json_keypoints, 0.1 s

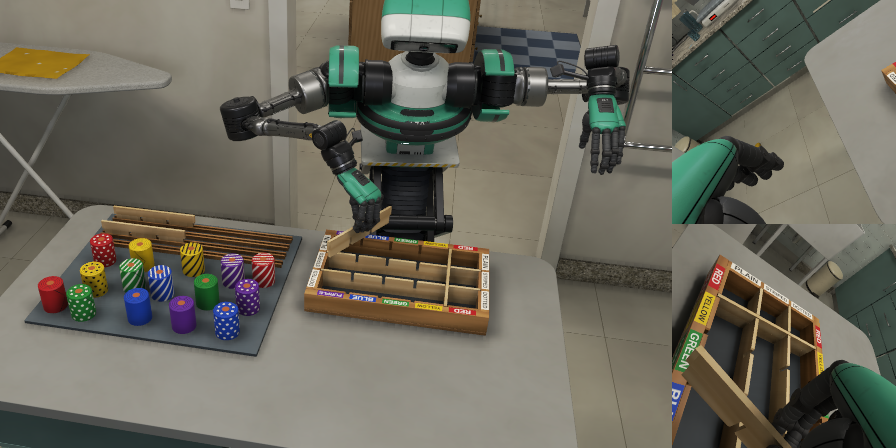R 519 -153 140, 9 -8 -99, 52 86 -2, 1, tips 16 38 124, 21 55 126, 5 53 125, -13 50 121, -28 51 109. L 443 363 292, 0 0 -100, -100 0 0, 96, tips 15 12 123, 21 -106 124, 4 -106 125, -13 -107 122, -28 -104 102. Base. Camera 1906 -221 1057, -83 0 -55, -1 100 2
{"right": {"points": [508.0, -142.8, 259.3, 513.5, -161.5, 140.5, 524.3, -143.6, 140.0], "thumb": [16.1, 38.4, 123.9], "index": [21.0, 55.3, 125.9], "middle": [4.6, 53.3, 124.7], "ring": [-12.9, 49.5, 121.4], "little": [-27.8, 51.1, 109.1]}, "left": {"points": [442.9, 362.6, 412.5, 384.7, 362.7, 292.6, 500.7, 362.7, 292.4], "thumb": [15.1, 12.0, 123.1], "index": [21.1, -105.7, 124.2], "middle": [4.0, -106.2, 125.3], "ring": [-12.5, -106.9, 121.6], "little": [-28.1, -104.4, 102.2]}, "base": [0.0, 0.0, 0.000]}

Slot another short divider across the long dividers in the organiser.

{"right": {"points": [526.0, -102.4, 258.9, 534.7, -118.8, 139.9, 542.1, -100.2, 139.6], "thumb": [16.3, 54.4, 118.0], "index": [19.8, 43.3, 121.6], "middle": [4.3, 50.4, 123.2], "ring": [-12.1, 46.0, 119.6]}, "left": {"points": [442.7, 362.7, 412.7, 384.6, 362.7, 292.7, 500.6, 362.7, 292.6]}}
